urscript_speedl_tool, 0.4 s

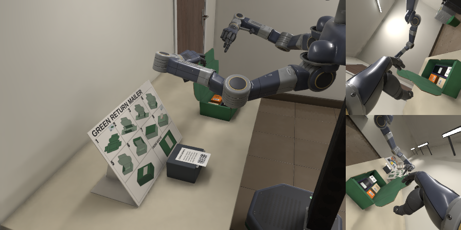R 285 488 1521, -44 78 -44, -13 -55 -83, 75, tips 15 2 124, 24 92 125, 6 92 125, -10 40 66, -22 39 60. L 91 477 1184, 21 74 63, -76 54 -37, 74, tips 15 -2 124, 24 -91 126, 6 -91 125, -10 -40 66, -22 -39 60. Base. Camera 742, -1 51 86, 100 2 0

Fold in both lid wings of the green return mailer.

speedl(in_tool([-0.051, 0.063, 0.033, -0.24, 0.11, -0.56]), a=5) # right
rq_move(58) # right
set_thumb([0.000, 0.000, 0.000]) # right
set_index([0.000, -0.003, 0.000]) # right
set_middle([0.000, 0.000, 0.000]) # right
set_ring([0.000, 0.000, 0.000]) # right
set_little([0.000, 0.000, 0.000]) # right
speedl(in_tool([0.000, 0.001, 0.000, 0.00, 0.00, 0.00]), a=5) # left
rq_move(59) # left
set_thumb([0.000, 0.000, 0.000]) # left
set_index([0.000, 0.000, 0.000]) # left
set_middle([0.000, 0.000, 0.000]) # left
set_ring([0.000, 0.000, 0.000]) # left
set_little([0.000, 0.000, 0.000]) # left
set_base([0.000, 0.000, 0.000])
